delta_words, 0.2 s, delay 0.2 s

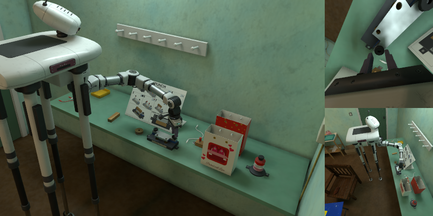R 122 990 1410, 8 100 0, -35 3 94, 33. Base. Camera 1834, 2 50 87, 100 -4 0

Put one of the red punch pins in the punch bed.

R right 15 up 19 near 2 tipnear 4 ccw 23 tipright 11 B500500500
